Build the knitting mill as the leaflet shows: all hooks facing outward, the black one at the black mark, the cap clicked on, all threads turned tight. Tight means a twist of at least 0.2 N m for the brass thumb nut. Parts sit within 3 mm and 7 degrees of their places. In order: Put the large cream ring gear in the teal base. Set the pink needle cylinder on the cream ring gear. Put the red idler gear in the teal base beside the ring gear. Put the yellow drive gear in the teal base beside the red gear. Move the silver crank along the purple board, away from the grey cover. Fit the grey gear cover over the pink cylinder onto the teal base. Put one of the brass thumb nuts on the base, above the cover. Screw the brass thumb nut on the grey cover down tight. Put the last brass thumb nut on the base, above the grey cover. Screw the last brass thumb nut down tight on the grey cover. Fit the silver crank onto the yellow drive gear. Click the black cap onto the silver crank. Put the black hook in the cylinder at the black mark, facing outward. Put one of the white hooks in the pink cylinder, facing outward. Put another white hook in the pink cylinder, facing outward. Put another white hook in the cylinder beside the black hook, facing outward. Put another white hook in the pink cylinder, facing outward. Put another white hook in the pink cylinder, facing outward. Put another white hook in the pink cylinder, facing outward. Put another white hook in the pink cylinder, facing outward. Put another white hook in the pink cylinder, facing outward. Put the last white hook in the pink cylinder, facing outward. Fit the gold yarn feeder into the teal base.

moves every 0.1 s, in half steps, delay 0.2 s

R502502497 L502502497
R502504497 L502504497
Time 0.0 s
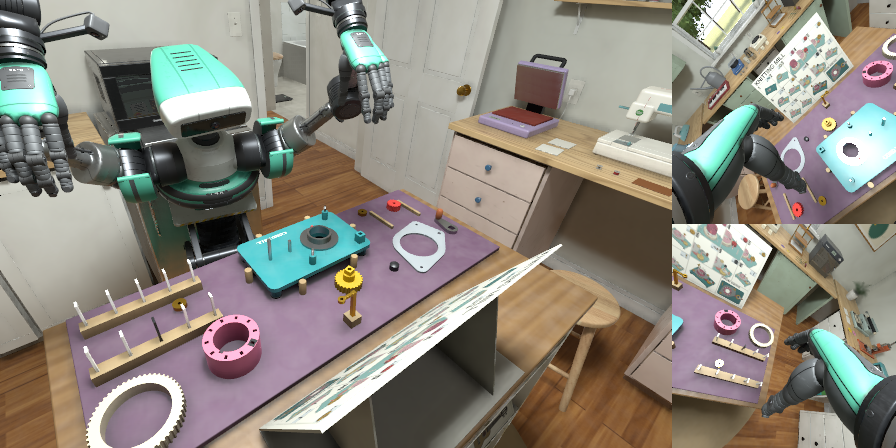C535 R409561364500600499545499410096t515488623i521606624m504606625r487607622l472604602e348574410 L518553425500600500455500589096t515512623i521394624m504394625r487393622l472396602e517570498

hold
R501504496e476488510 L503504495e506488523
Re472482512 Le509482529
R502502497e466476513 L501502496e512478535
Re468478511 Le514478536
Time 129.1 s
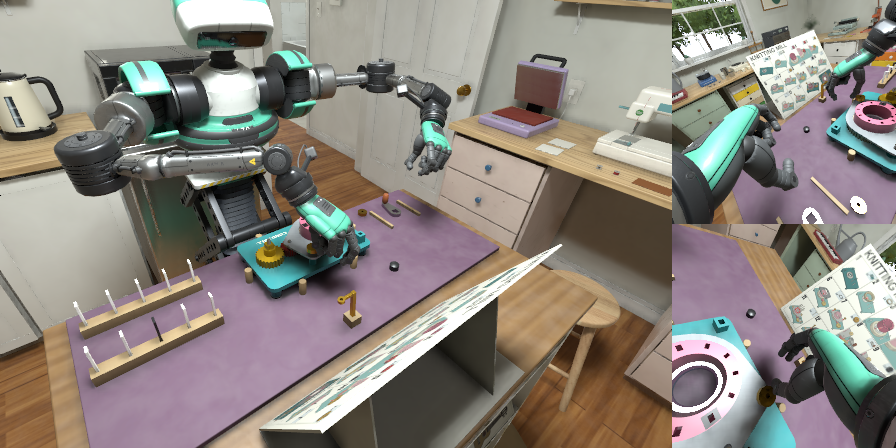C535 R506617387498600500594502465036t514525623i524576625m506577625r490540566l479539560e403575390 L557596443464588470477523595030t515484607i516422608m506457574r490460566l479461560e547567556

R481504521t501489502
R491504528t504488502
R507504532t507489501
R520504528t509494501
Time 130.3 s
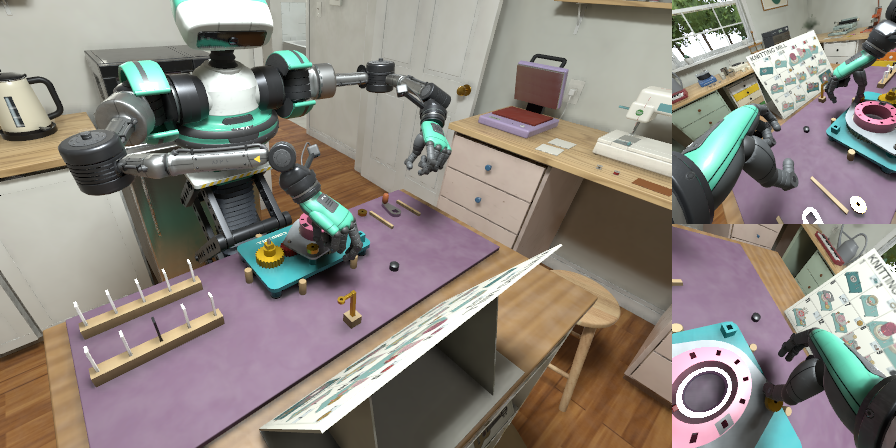C535 R509617390498600500594502465046t525515625i524576625m506577625r490540566l479539560e404575390 L557596443464588470477523595030t515484607i516422608m506457574r490460566l479461560e547567556

R467506492t489497500
R468506505t489491500
R476506520t492486501
R487506530t497483502
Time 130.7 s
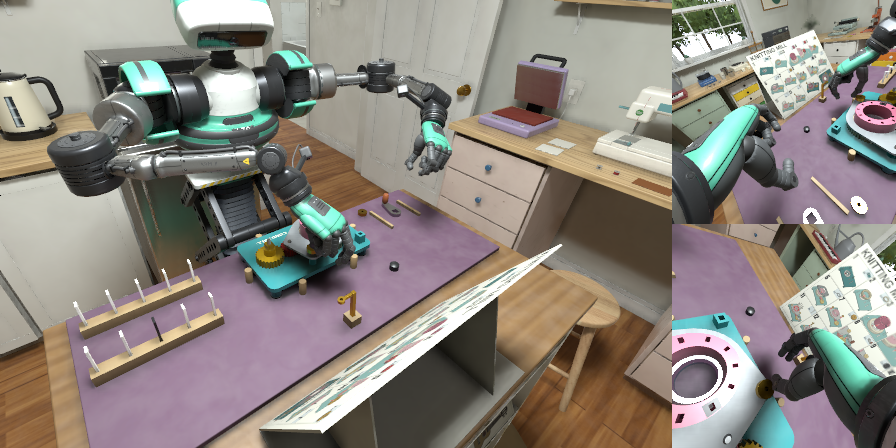C535 R504617387498600500594501465031t515530622i524576625m506577625r490540566l479539560e400575389 L558597443464588470477523595030t515484607i516422608m506457574r490460566l479461560e547567556

R503506531t502484502
R518506527t506489501
R530506516t509495501
R537506503t509501501
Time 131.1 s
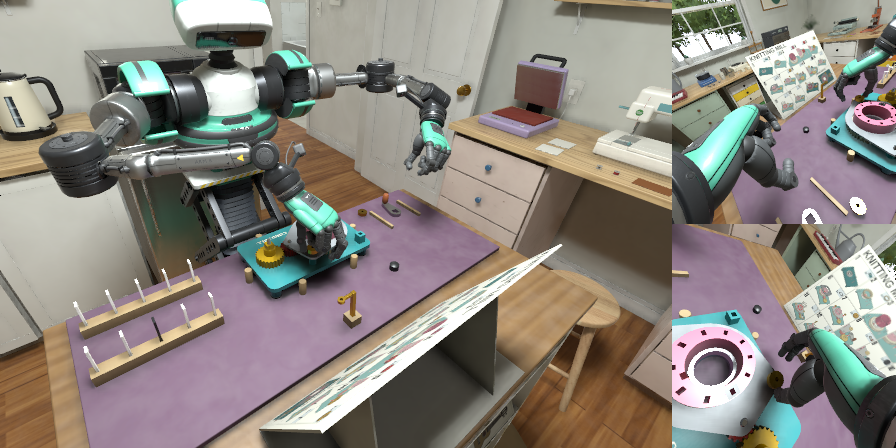C535 R502617392498600499594501465050t506512624i524576625m506577625r490540566l479539560e397575389 L557596443464588470477523595030t515484607i516422608m506457574r490460566l479461560e547567555

R534504489t509507501e512486501
R527504478t506512501
R515504467t502516500
R502504462t497517500
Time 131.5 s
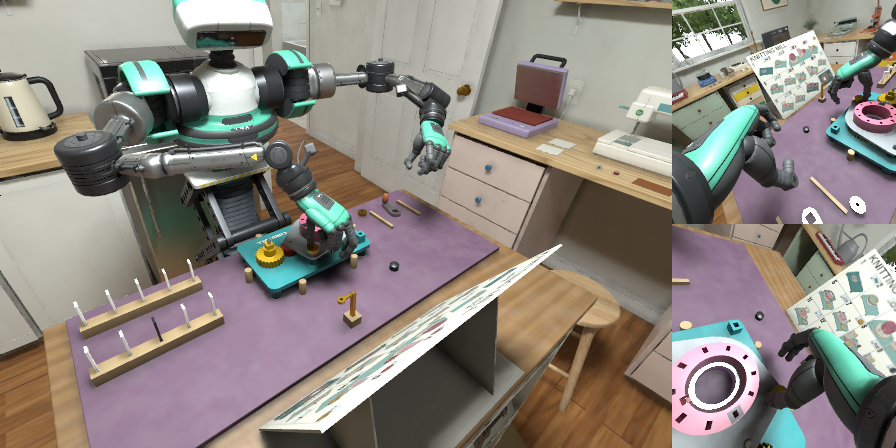C535 R507617392498600500594502465060t519502624i524576625m506577625r490540566l479539560e403575390 L557596443464588470477523595030t515484607i516422608m506457574r490460566l479461560e547567556

R487504467t494515499
R475504473t488512499
R467506487t486503499
R468506505t489496500
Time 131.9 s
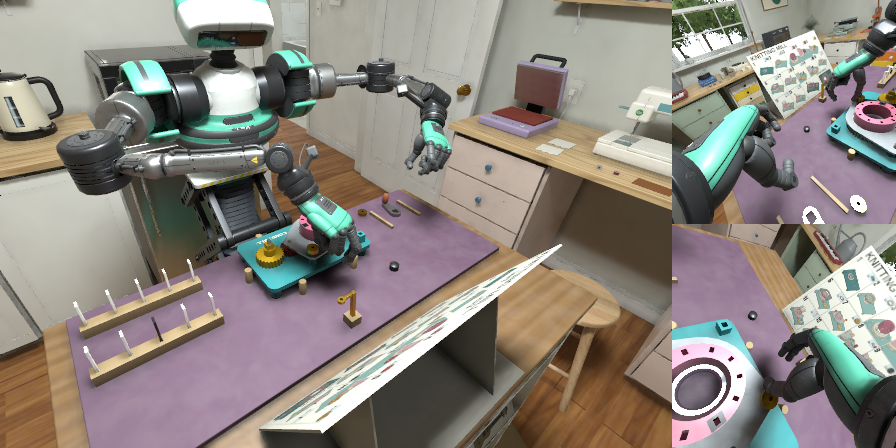C535 R507617388498600500594502465037t525524624i524576625m506577625r490540566l479539560e403575390 L558596443464588470477523595030t515484607i516422608m506457574r490460566l479461560e547567556

R475506519t491490501
R488506528t495485502
R503506531t500483503
R516508530t505483503
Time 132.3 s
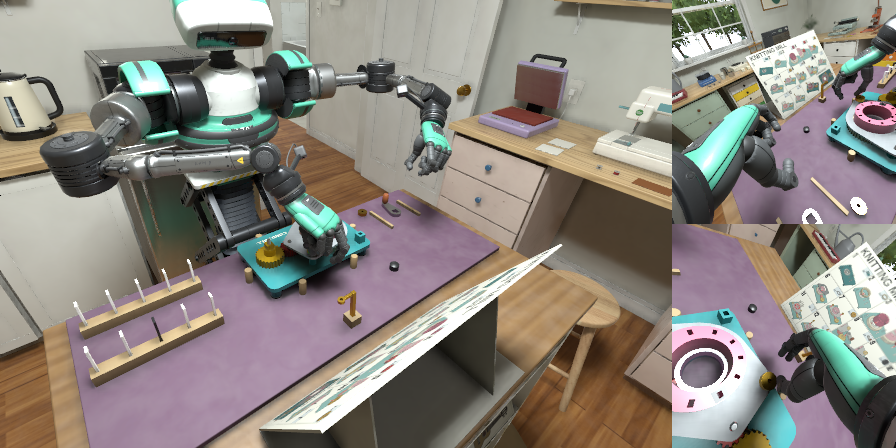C535 R502617389498600499594501465031t508530621i524576625m506577625r490540566l479539560e398575389 L557596442464588470477523595030t515484607i516422608m506457574r490460566l479461560e547567555

R529508522t510487503
R535508509t514495502
R537506492t516504501
R531506480t513511501e506486499
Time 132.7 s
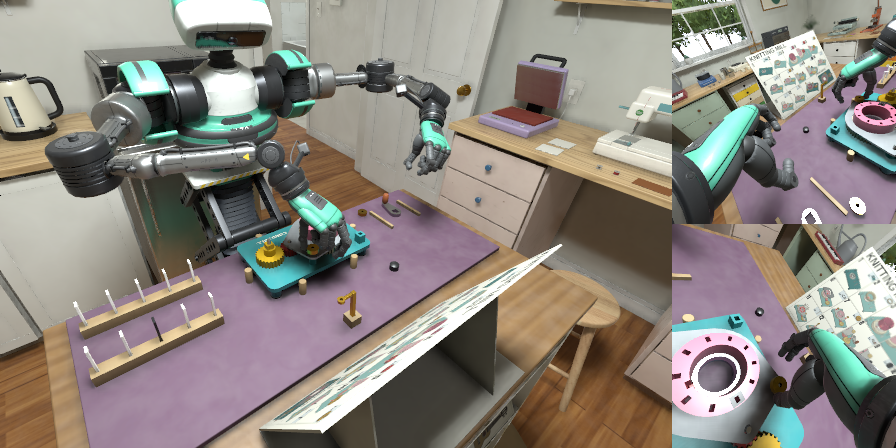C535 R504617393498600499594502465057t505504624i524576625m506577625r490540566l479539560e400575389 L557596443464588470477523595030t515484607i516422608m506457574r490460566l479461560e547567555

R517504468t507517500
R502504465t500517500
R487504467t497515500
R476502471t491511500
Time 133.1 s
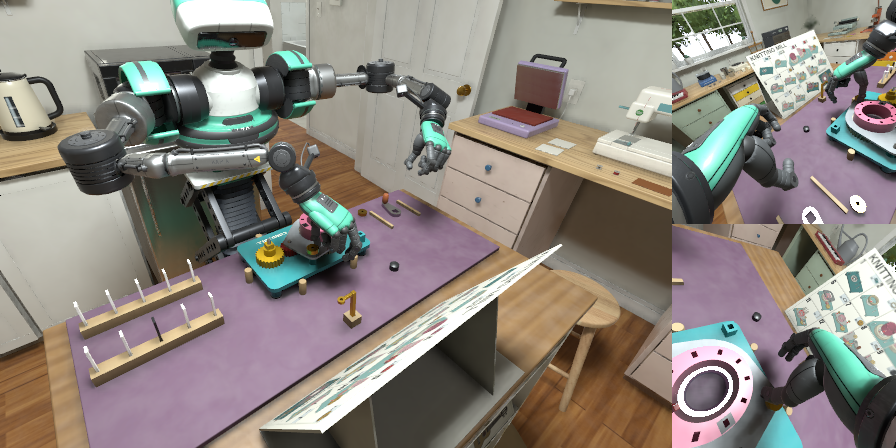C535 R508617390498600500594502465052t527510624i524576625m506577625r490540566l479539560e404575390 L557596443464588470477523595030t515484607i516422608m506457574r490460566l479461560e547567556

R476494479t488504500
R478484490t487496500
R465484520t489492501
R454490546t493492501
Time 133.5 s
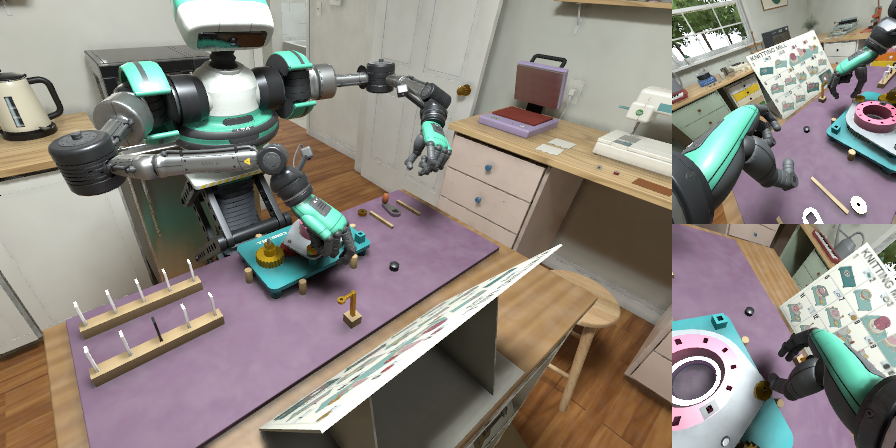C535 R505616386498600500594502465033t521528623i524576625m506577625r490540566l479539560e401575389 L557596443464588470477523595030t515484607i516422608m506457574r490460566l479461560e547567556

R465498541t498493501
R486500517t501496500
Rt503498500
Rt502499500
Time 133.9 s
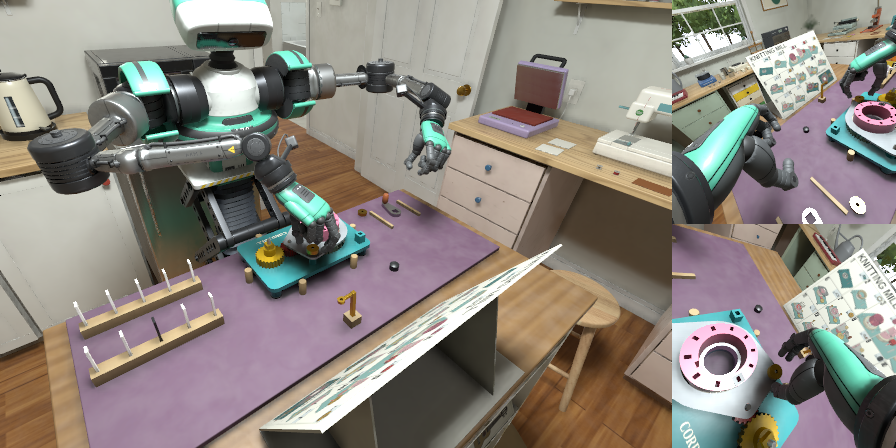C535 R497614393498600499594501465043t512518624i524576625m506577625r490540566l479539560e393574389 L557596443464588470477523595030t515484607i516422608m506457574r490460566l479461560e547567555

hold
hold
hold
hold
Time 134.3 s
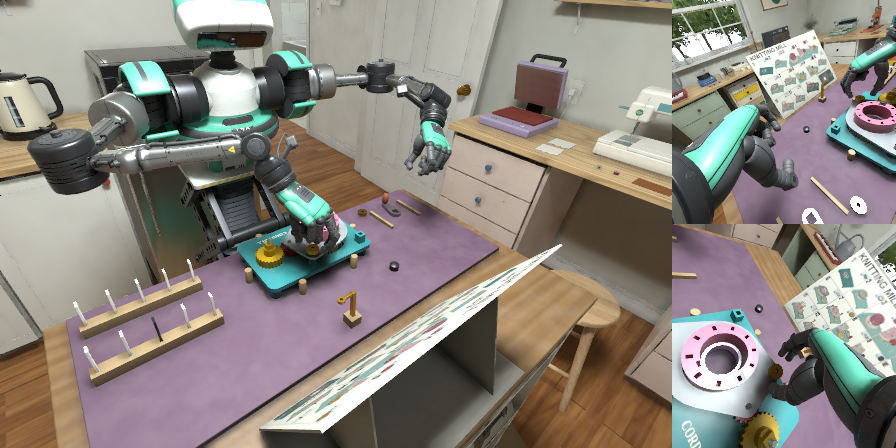C535 R497614393498600500594502465045t515517624i524576625m506577625r490540566l479539560e393574389 L557596443464588470477523595030t515484607i516422608m506457574r490460566l479461560e547567556

hold
R511514495
R516524494
R520526492
R522518493
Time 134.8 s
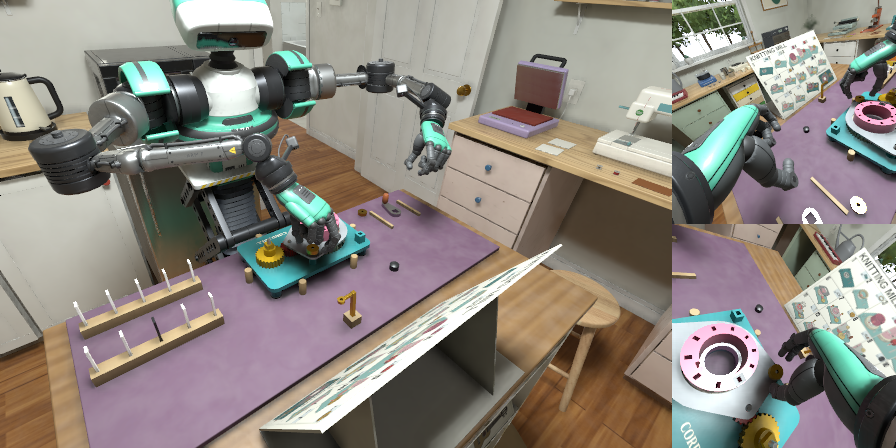C535 R498615393498600500594502465045t515517624i524576625m506577625r490540566l479539560e394574389 L557596443464588470477523595030t515484607i516422608m506457574r490460566l479461560e547567556

R524510500
R526506508e507486500
R532504507
R534504499t502506500
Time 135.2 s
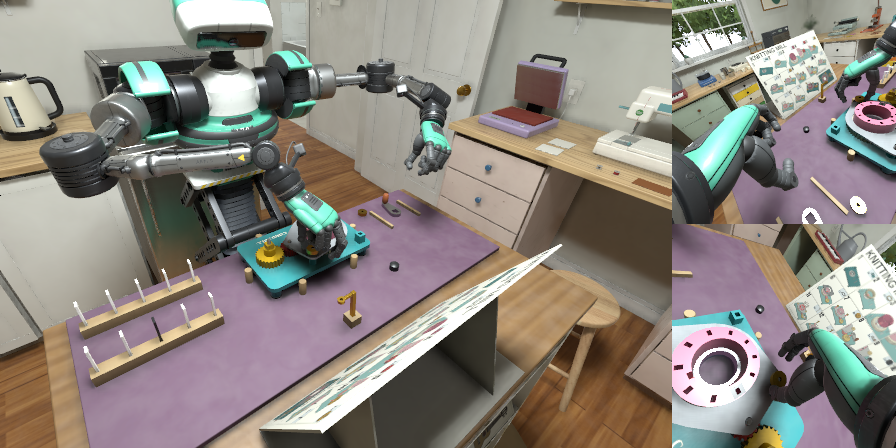C535 R502618393498600500594502465049t513513624i524576625m506577625r490540566l479539560e397576389 L557596443464588470477523595030t515484607i516422608m506457574r490460566l479461560e547567556

R533504487t502509499
R528504473500500500500t500511499
R517502465t498511499
R503502463t495508499
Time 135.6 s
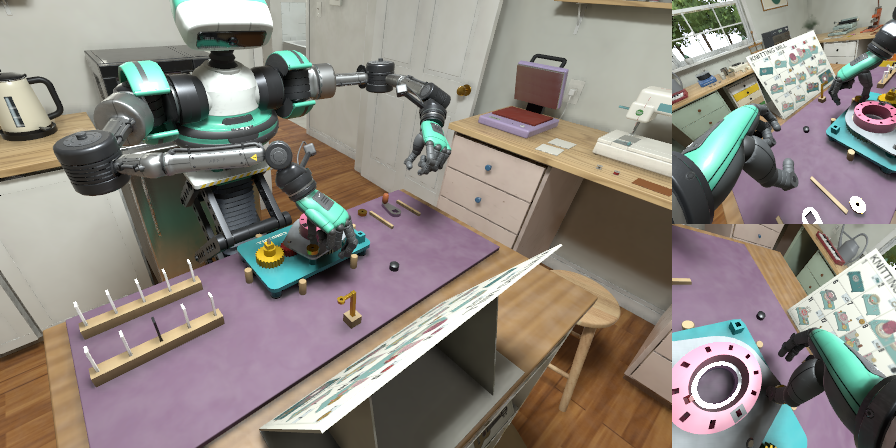C535 R507618393498600500594502465049t519512624i524576625m506577625r490540566l479539560e403575390 L557596443464588470477523595030t515484607i516422608m506457574r490460566l479461560e547567556

R487504469t493504500
R477504477t493500500
R472502491t496496501
R472504502t496492501
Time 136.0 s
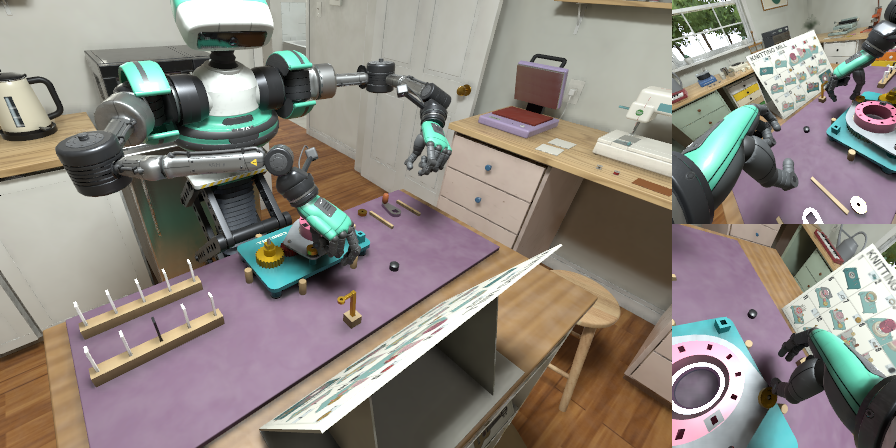C535 R507618388498600500594502465036t516526623i524576625m506577625r490540566l479539560e403575390 L557596443464588470477523595030t515484607i516422608m506457574r490460566l479461560e547567556

R475504515t499489501
R483504525t502487502
R497504529t504487502
R510502531t507490501
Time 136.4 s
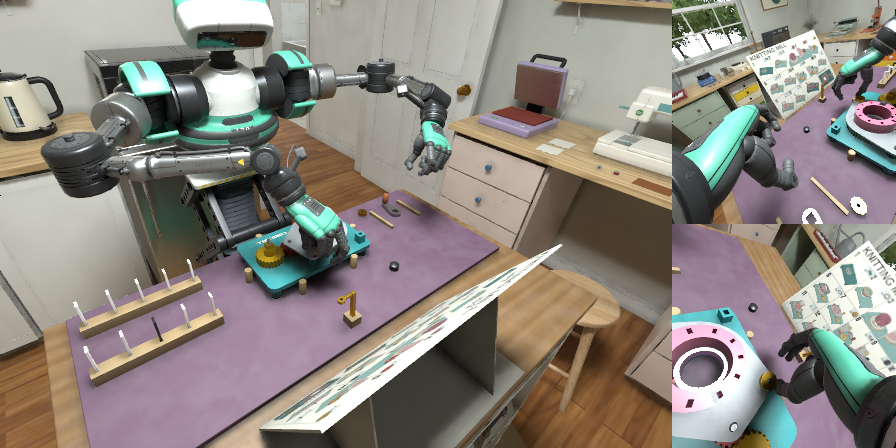C535 R502618388498600500594502465038t508524623i524576625m506577625r490540566l479539560e398575389 L557596442464588470477523595030t515484607i516422608m506457574r490460566l479461560e547567555

R515494525t509495501
R510484514t507500500
R486482500t503503500
R464488490t499505499e445480496
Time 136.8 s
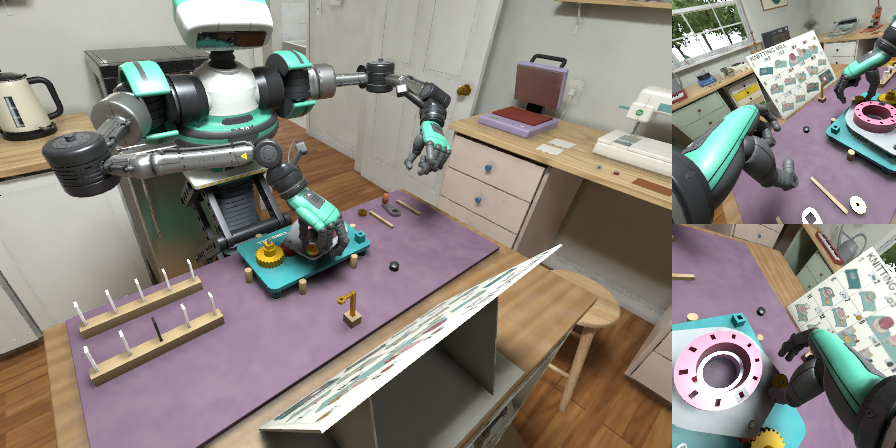C535 R502617394498600500594502465051t515511625i524576625m506577625r490540566l479539560e398575389 L557596443464588470477523595030t515484607i516422608m506457574r490460566l479461560e547567556

R466496489t498505500
hold
hold
hold
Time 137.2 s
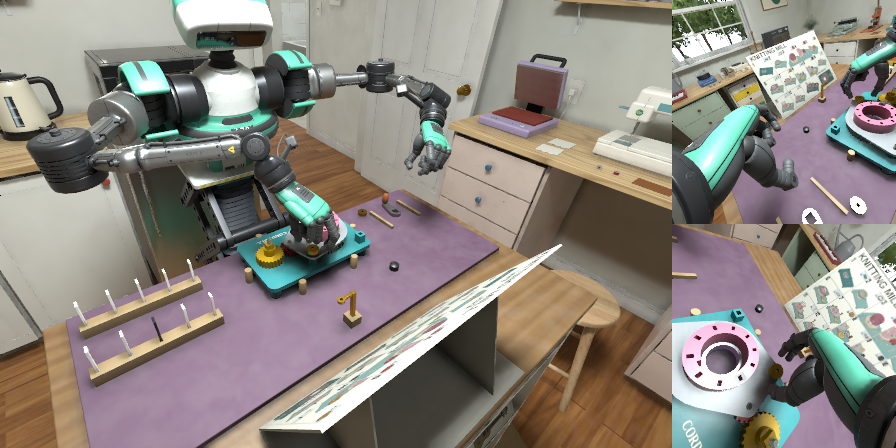C535 R497614393498600500594502465046t515516624i524576625m506577625r490540566l479539560e393573389 L557596443464588470477523595030t515484607i516422608m506457574r490460566l479461560e547567556

hold
hold
hold
R502502497
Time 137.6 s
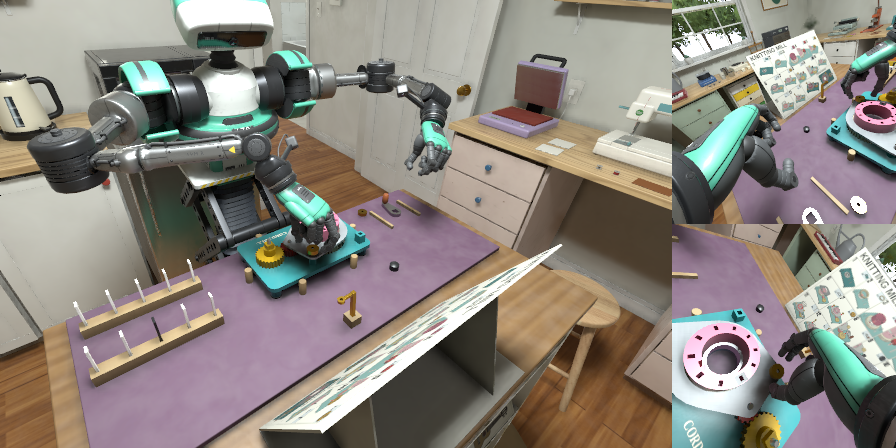C535 R497614393498600500594502465045t515517625i524576625m506577625r490540566l479539560e393573389 L557596443464588470477523595030t515484607i516422608m506457574r490460566l479461560e547567556

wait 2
R503504495500466500500t500505500i500496500m500496500
R503506495500430500500t500506499i500498500m500498500r500500499l500500499
R503510495500412500500t500502499r500501500l500500499
R503512495501410498500t500503499i500499500m500498500
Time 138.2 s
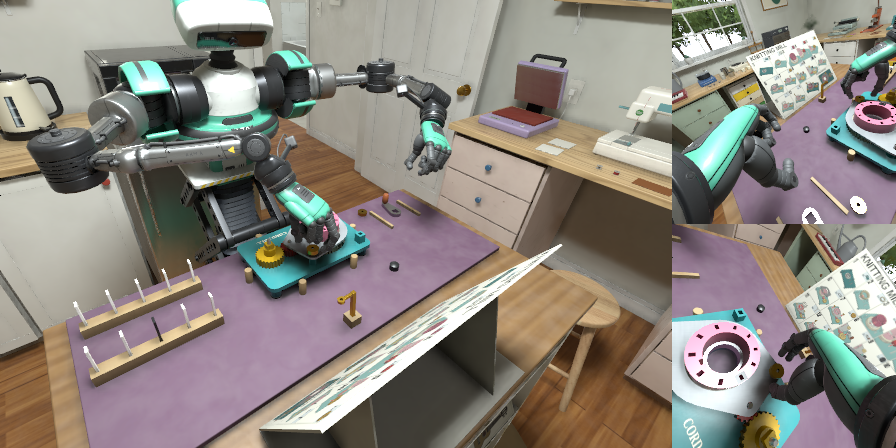C535 R497614393498600500596502472044t515517625i524576625m506576625r490540566l479539560e393574389 L557596443464588470477523595030t515484607i516422608m506457574r490460566l479461560e547567556

R505518493503410499500t500510499i499495500m500494499r500501498l500501498
R505520493503416499500t500501500i500499500m500499500r500499500l500500501
R505514496500444500500t500508499i500496499m500496499r500500499l500500499
Rt500495501i500501500m500502501r500500501l500500501
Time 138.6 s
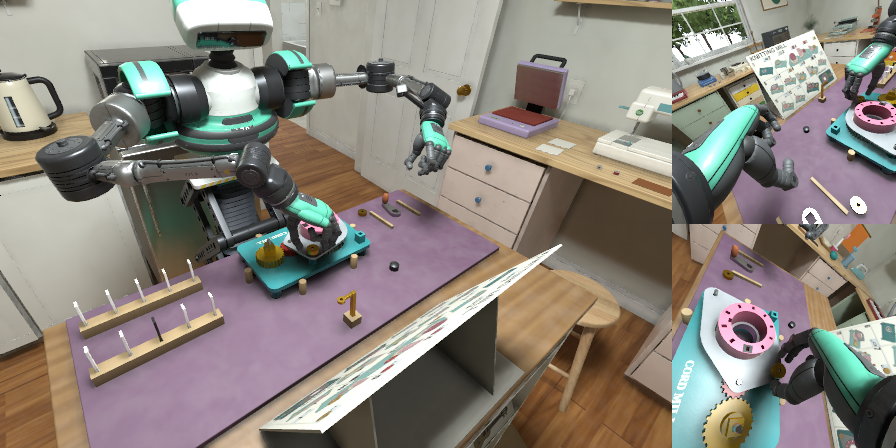C535 R497616393498600499594502533034t515523624i524573625m506572625r490541566l479539559e396578389 L557596443464588470477523595030t515484607i516422608m506457574r490460566l479461560e547567556

R502502497500496500500r500500501
Ri500502501
hold
Rt500506500i500495500m500494500
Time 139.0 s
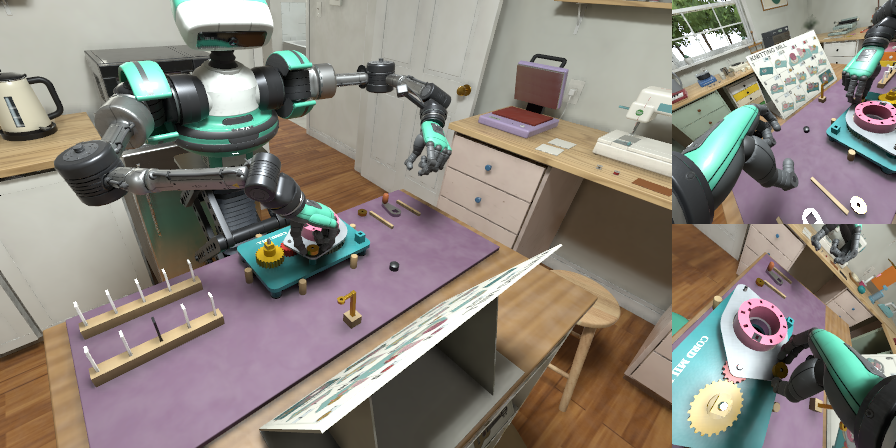C535 R497618393498600499583502555032t515524624i523571625m507572625r490540566l478539559e401580390 L557596443464588470477523595030t515484607i516422608m506457574r490460566l479461560e547567556

Rt500511500i500489500m500488500
Rt500504499i500498499m500498499
Rt501512497i500494499m500495498r500500498l501500499
Rt502521493i499492497m499491495r500500497l501500497
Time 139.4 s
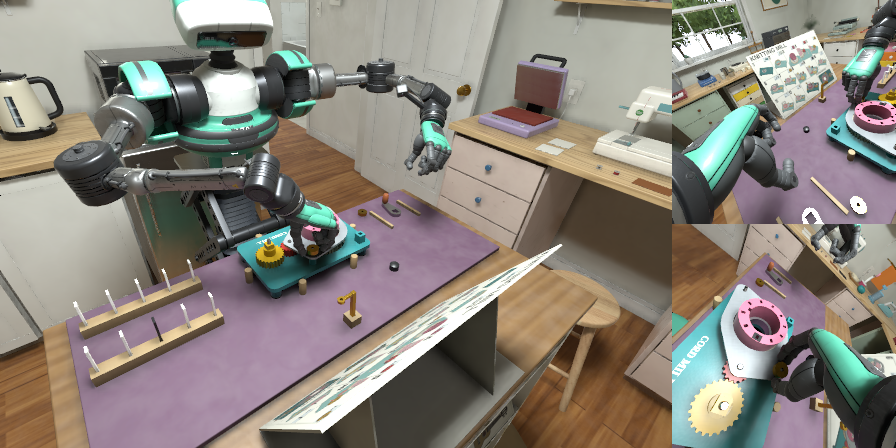C535 R497618393498600500584502555026t515527624i523568625m507567626r490540566l478539559e401580390 L557596443464588470477523595030t515484607i516422608m506457574r490460566l479461560e547567556

Rt503527490i498487496m499487495
R505502496t502525491r500500497
Rt501518494i499493498m500491497r500500497l501500498
Rt501517494l501501498
